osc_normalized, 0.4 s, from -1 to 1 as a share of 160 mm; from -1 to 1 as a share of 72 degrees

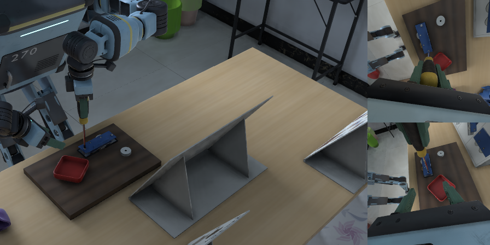R 454 -176 925, -1 70 -71, 100 1 0, 70. L 453 -66 973, 0 -1 -100, 87 -49 0, 29. Base. Camera 1439 -730 1895, -52 58 -63, 70 71 8

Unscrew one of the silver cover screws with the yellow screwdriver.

[0.000, 0.000, 0.000, 0.000, 0.000, 0.000, -0.27, 0.005, -0.002, 0.048, 0.002, 0.000, -0.442, 1.00, 0.000, 0.000, 0.000]
